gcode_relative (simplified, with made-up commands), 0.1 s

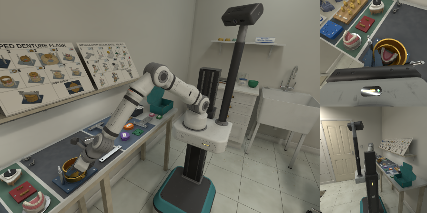R 718 -350 78, 40 -59 -70, -83 -56 0, 5. Base. Camera 983 240 645, -80 -44 -40, -50 86 4

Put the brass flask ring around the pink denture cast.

G91 G1 X-0.1 Y0.0 Z-5.0 A0.1 B-0.2 C0.1 S17.4
